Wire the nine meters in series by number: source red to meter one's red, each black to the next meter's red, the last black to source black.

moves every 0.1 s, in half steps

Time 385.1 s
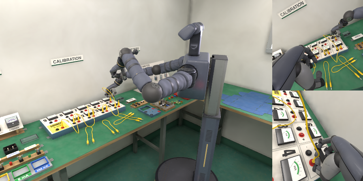C522 R442676642497597476400499507000t517537605i524553607m507544564r490541557l478541552e544621673 L474602551514598516575500434014t517473607i517433607m506457574r490460566l479461560e516587460

R502534501m500501499r499501499l500501499
R504538501
R503544503m500501499r500502499
R503548503
hold
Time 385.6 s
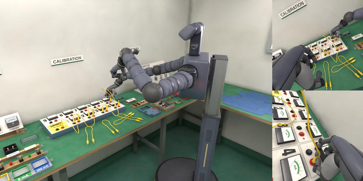C522 R442677642496597476400498507000t517536604i524553606m507545563r490543556l478542551e544623673 L475602551514598516575500434014t517473607i517433607m506457574r490460566l479461560e516587460

R502540501
hold
hold
R502522501
R500506500i497493498
R500502500t501504500i496496499m500499503r500499502l501499501
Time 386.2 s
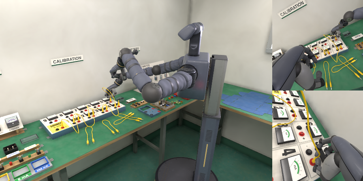C522 R442677642498597476400499507000t516536605i523553608m507545563r490543556l478542551e544622673 L474603551514598516575500434014t517473607i517433607m506457574r490460566l479461560e516587460

R500502500t501497501i495505500m500498507r500498506l501499503
R501502503501500498500t502492501i496512500m500500508r500499506l501498504
R501500503t502491501i498513500m500499508r500498508l501498507
R499492508i498510500m500500506
R501484517t500498500i499503500l500499504
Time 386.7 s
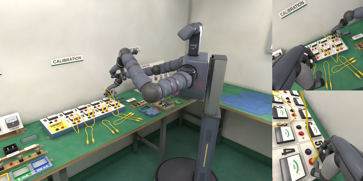C522 R442676643499597476400500507011t518528606i518566608m507543573r490540565l479539558e544622673 L474603551514598516575500434014t517473607i517433607m506457574r490460566l479461560e516587460

R502468528
R502450534
R500430532e504462527
R502414526
R507402519
